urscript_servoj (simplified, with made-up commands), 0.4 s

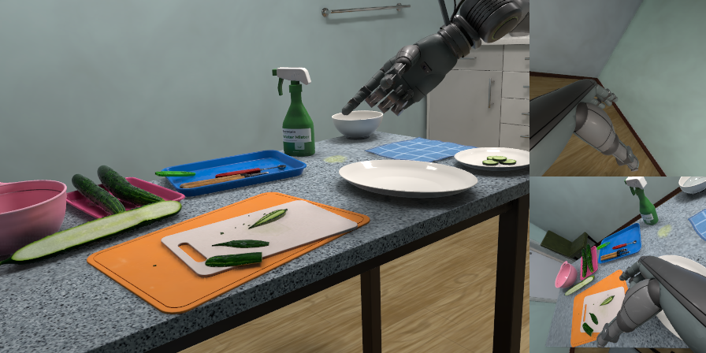R joints -40 21 135 -24 -58 156, 320 -499 198, 92 -2 -39, -21 -88 -43, 81, tips 18 -13 147, 18 121 149, 7 52 91, -12 47 79, -26 45 74. L joints -3 7 114 -12 -43 97, 631 318 237, 81 -43 -39, -46 -89 4, 114, tips 18 13 147, 25 -124 148, 5 -124 149, -15 -125 145, -33 -123 122. Torso joints 878. Camera 985 119 327, -56 -78 -28, -80 59 -8
right: servoj([-0.6903, 0.3745, 2.3493, -0.4126, -1.0178, 2.7151])
right: rq_move(74)
right: set_thumb([0.018, -0.013, 0.147])
right: set_index([0.018, 0.121, 0.149])
right: set_middle([0.007, 0.052, 0.091])
right: set_ring([-0.012, 0.047, 0.079])
right: set_little([-0.026, 0.045, 0.074])
left: servoj([-0.0507, 0.1300, 1.9907, -0.2038, -0.7436, 1.6937])
left: rq_move(0)
left: set_thumb([0.018, 0.013, 0.147])
left: set_index([0.025, -0.124, 0.148])
left: set_middle([0.005, -0.124, 0.149])
left: set_ring([-0.015, -0.125, 0.145])
left: set_little([-0.033, -0.123, 0.122])
set_torso([0.878])

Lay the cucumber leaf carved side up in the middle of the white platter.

right: servoj([-0.6257, 0.4376, 2.3096, -0.3456, -1.0683, 2.6025])
right: rq_move(112)
right: set_thumb([0.018, -0.001, 0.148])
right: set_index([0.018, 0.108, 0.149])
right: set_middle([0.007, 0.052, 0.089])
right: set_little([-0.025, 0.046, 0.071])
